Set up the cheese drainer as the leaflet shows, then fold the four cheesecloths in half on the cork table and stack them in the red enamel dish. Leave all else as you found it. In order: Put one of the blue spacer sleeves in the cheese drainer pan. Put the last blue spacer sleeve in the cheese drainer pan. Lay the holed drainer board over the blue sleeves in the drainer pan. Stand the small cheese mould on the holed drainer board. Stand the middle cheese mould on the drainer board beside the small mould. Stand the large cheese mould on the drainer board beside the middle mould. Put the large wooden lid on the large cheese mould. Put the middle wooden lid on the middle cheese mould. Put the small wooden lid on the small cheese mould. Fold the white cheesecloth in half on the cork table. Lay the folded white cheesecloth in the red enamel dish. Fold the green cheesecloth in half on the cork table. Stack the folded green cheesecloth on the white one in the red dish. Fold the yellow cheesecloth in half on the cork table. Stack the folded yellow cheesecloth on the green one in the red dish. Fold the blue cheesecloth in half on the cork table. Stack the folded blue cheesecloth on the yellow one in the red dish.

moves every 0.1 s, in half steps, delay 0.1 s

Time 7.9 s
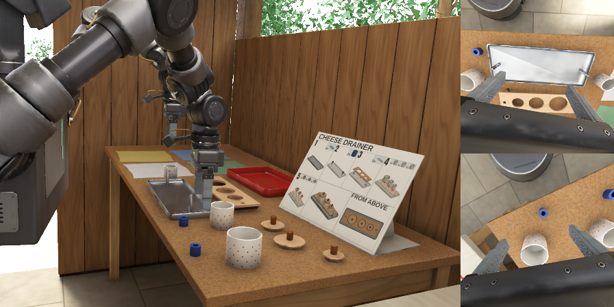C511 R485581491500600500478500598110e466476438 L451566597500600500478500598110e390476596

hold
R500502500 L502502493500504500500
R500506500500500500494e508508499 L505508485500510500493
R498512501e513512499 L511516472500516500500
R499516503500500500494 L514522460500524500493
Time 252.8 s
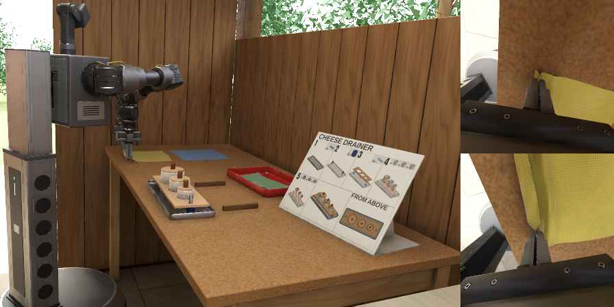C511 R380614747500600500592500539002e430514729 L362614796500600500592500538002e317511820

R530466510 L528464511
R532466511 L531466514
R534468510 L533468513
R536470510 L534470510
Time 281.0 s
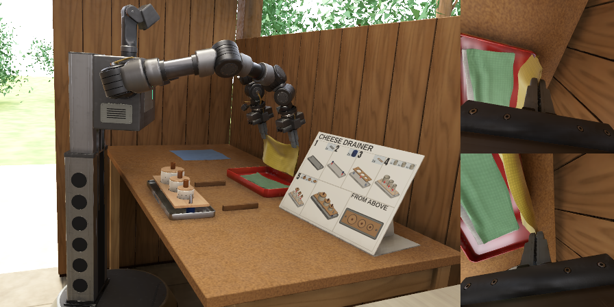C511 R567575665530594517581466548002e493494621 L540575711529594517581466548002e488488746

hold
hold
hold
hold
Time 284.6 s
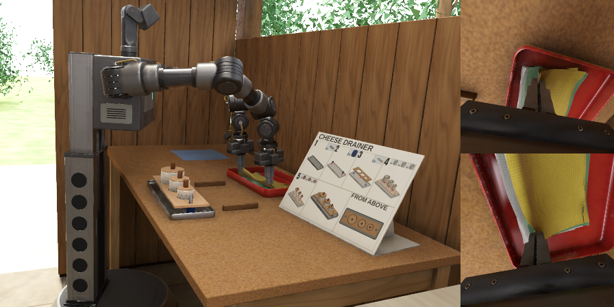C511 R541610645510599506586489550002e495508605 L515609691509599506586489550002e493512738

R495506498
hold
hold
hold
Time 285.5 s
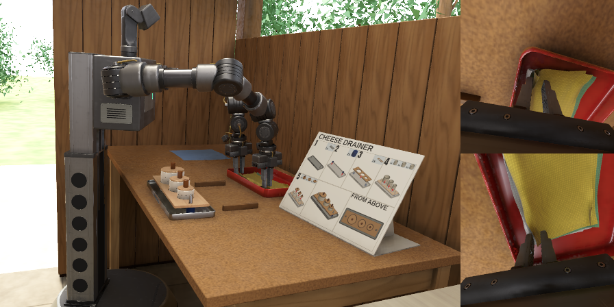C511 R539612644507600504586492550018e496510605 L513612690508600504586491550018e493514738

R492494497500500500504 L492494497500500500506
R495488498 L496488500
R497484499500500500506 L498484501500500500506
R500476500 L500476500
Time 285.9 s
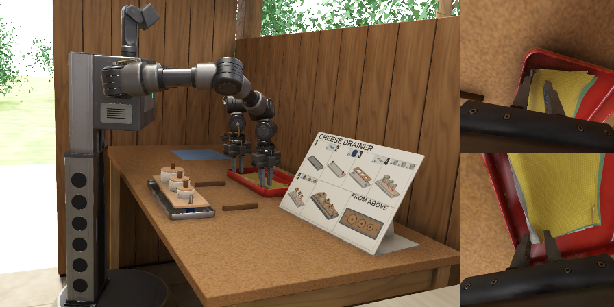C511 R538611643507600504586492550025e495508603 L511611689508600504586491550024e493513738

R500468500500500500506 L500468500500500500506
R503456501 L503456501
R506448504 L506446504e495456504
R509440505 L507440506
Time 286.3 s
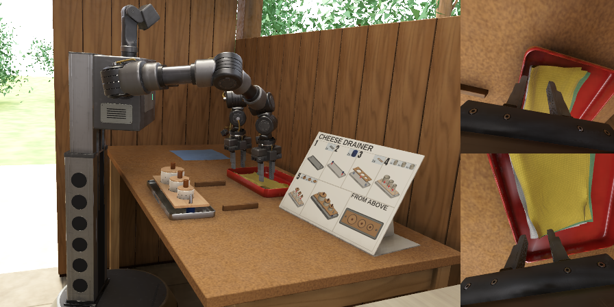C511 R538605643507600505586491550037e495504602 L512604689508600504586491550036e493509739

R507436506 L509438505
R505438502 L505440502e489446500
R501444502 L503442501500500500503e486440492
R500454500 L500452500e488452496
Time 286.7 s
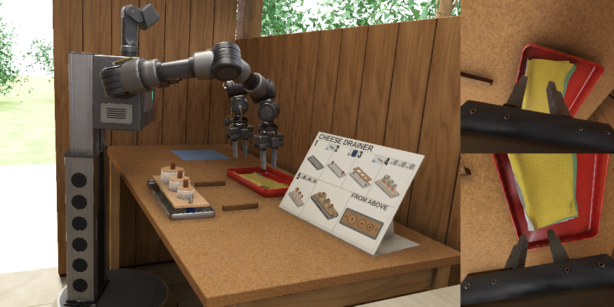C511 R540592644507600505586491550037e493496602 L513592690508600504586491550036e491498741

R499462498 L500464500
R500476500 L500476500
R501486502 L500486500
hold
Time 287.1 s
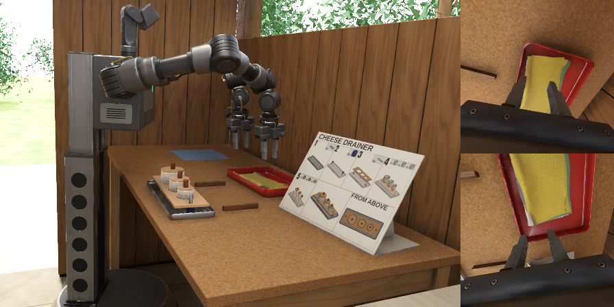C511 R540584644508600505586491550037e492491602 L513584690508600504586491550039e489491741

L500498500
hold
hold
B500500502
B500500510
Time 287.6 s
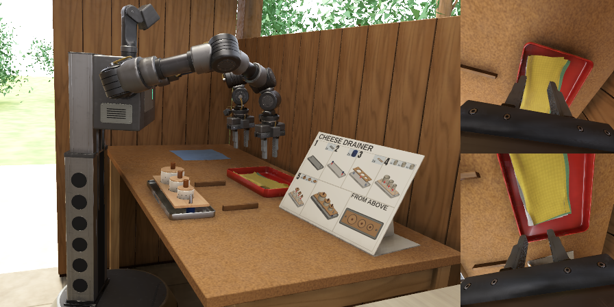C511 R540584644507600504586491550037e491490602 L513583690508600504586491550039e489490741

B501500521
B501500532
L500500504 B501500542
R500498504 L500500504 B502500552
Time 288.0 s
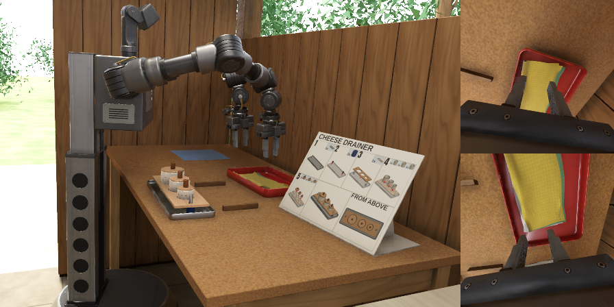C511 R542584653507600505583491555037e496490609 L512583697508600505583491555039e486490747

B502500560
R500500504 L499500503 B502500565
R499500503 B502500571
B503500574
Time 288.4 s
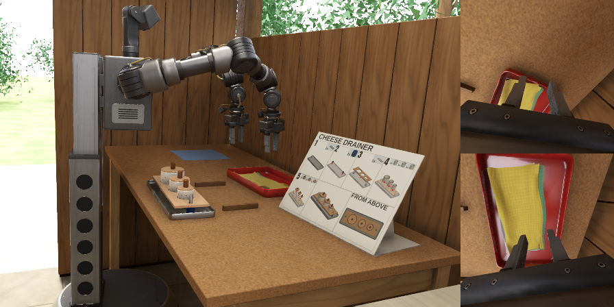C511 R544584682506600506572491569037e507490630 L508584721507600506572491569039e473490764

B503500577
L499500503 B502500578
B502500577
B503500573
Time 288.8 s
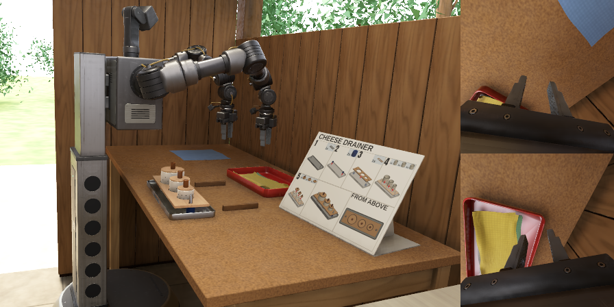C511 R540584720504600507554492584037e516490661 L495584749505600507554491584039e451490783

B503500570
L501500497 B502500564
B501500557
B501500547
